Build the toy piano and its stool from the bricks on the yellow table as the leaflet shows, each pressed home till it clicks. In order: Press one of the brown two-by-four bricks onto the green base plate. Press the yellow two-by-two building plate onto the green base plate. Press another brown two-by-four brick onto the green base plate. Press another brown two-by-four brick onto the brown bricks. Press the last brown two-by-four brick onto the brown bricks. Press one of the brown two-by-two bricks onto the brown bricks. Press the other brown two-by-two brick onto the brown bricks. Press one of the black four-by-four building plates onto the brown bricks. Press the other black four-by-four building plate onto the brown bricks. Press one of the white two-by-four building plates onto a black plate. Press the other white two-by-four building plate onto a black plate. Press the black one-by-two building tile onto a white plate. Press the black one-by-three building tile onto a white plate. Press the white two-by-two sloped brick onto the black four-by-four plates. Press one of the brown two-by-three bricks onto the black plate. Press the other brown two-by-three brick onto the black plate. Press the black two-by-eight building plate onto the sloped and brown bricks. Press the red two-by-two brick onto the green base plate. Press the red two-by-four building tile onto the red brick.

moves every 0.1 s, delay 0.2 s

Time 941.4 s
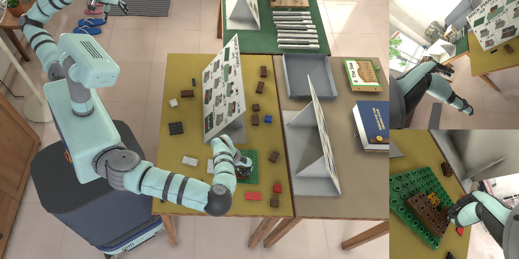C559 R550802382500598479600500497000t513536602i518545605m503540605e516724326 L415727529500600500414500449080t513510603i518411604m503410605e332720509

R502498499
R502499500
R501499501i500499500
R499499501
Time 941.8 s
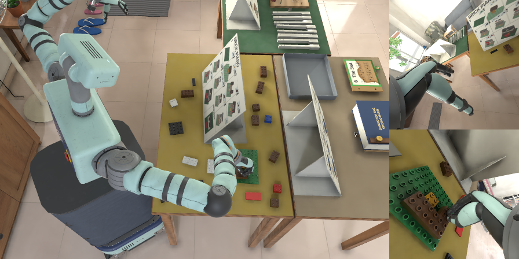C559 R551802381500598479600500497000t512535603i518544605m504540605e516724325 L415727529500600500414500449080t513510603i518411604m503410605e332720509

R498500500
R498504500t499501500
R498508499
R498511499t500504499i499498499m500498499
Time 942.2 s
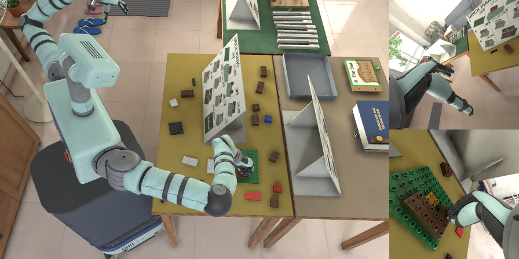C559 R551802382500598479600499497000t512535603i518544605m504540605e516724326 L415727529500600500414500449080t513510603i518411604m503410605e332720509

R499513499t501504499m500496498
R499513498t502505499i499496498
R499514498t503506499m500495498
hold
